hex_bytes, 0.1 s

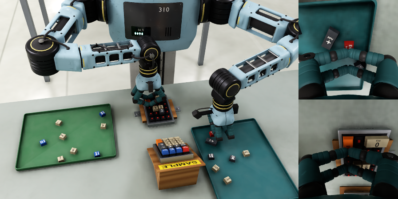R 1 756 754, 1 100 -9, 99 0 17, 0, tips 19 -6 109, 19 6 108, -19 6 110, -19 -7 110. L 234 771 634, 10 100 1, -13 0 99, 0, tips 19 5 107, 19 -5 107, -19 -5 108, -19 5 108. Base. Camera 781, 0 70 72, 100 0 0

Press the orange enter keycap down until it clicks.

8007FC808800800800FFF8008387D38007A97B78007A97AF8008577AE8078087E07FC81B7FFFFF80086282880078684380078684080087A846800800800
